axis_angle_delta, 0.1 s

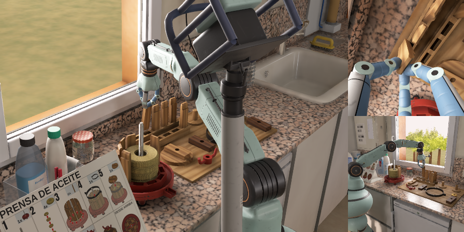R 654 -288 178, 15 -13 -98, -99 5 -16, 6, tips 0 -16 145, -2 4 142, -12 4 144. Base. Camera -557 1100 1060, 55 -71 -45, -78 -63 4

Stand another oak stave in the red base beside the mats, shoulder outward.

position: -1.7 2.1 1.6; rotation: -0.06 0.14 0.99 5.0; gripper: 2.6; thumb: -0.1 2.9 -1.9; index: -2.3 -1.8 -2.6; middle: 3.1 -1.5 -2.6
